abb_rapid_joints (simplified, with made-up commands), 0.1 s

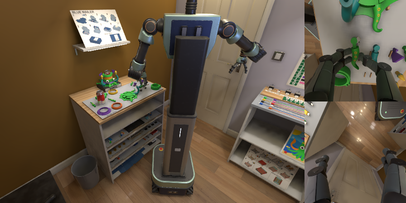R joints 6 59 78 58 -90 -100, 424 -593 1077, 0 0 -100, 0 100 0, 126, tips 0 -75 146, 12 74 147, -12 74 147. L joints -11 20 103 20 -90 -125, 362 328 936, 2 -1 -100, 63 78 0, 13, tips 0 15 145, 12 -15 146, -12 -14 146. Torso joints 945. Base. Camera -1016 177 1625, 84 3 -54, 5 -100 1
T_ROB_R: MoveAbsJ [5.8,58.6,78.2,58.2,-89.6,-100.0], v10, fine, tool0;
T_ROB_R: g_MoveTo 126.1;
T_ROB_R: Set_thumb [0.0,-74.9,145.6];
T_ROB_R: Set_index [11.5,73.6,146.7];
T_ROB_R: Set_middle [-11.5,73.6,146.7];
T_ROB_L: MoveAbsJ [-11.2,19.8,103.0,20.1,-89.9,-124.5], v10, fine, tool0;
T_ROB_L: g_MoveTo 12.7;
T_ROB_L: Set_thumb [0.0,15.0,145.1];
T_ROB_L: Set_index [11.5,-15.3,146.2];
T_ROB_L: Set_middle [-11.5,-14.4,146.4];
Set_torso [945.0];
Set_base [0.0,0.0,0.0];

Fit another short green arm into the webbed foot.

T_ROB_R: MoveAbsJ [5.7,58.6,78.2,58.3,-89.6,-100.1], v20, fine, tool0;
T_ROB_L: MoveAbsJ [-11.7,29.3,100.5,29.1,-84.1,-106.3], v400, fine, tool0;
T_ROB_L: g_MoveTo 0.5;
T_ROB_L: Set_thumb [0.0,-4.3,136.5];
T_ROB_L: Set_index [11.5,-0.3,140.3];
T_ROB_L: Set_middle [-11.5,0.7,140.6];
